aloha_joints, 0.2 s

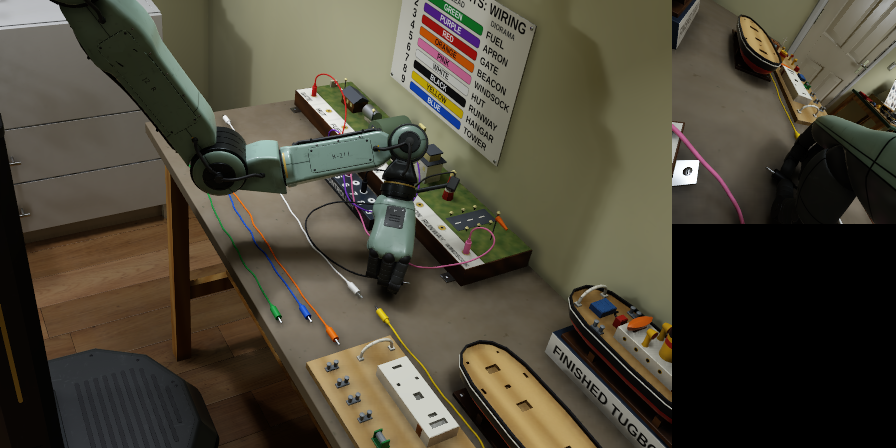R joints 19 26 78 -40 -111 94, 541 -302 2, -2 -3 -100, -60 -80 3, 0, tips 21 43 127, 25 66 130, 8 52 81, -13 49 73. Torso joints 614. Base. Camera -91 -1141 916, 41 69 -60, 89 -44 10
[0.340, 0.458, 1.360, -0.703, -1.945, 1.647, 0.00, 0.021, 0.043, 0.127, 0.025, 0.066, 0.130, 0.008, 0.052, 0.081, -0.013, 0.049, 0.073, 0.614, 0.000, 0.000, 0.000]

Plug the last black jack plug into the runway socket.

[0.334, 0.453, 1.426, -0.726, -1.966, 1.585, 0.00, 0.025, 0.058, 0.120, 0.028, 0.051, 0.121, 0.008, 0.052, 0.079, -0.013, 0.050, 0.071, 0.614, 0.000, 0.000, 0.000]
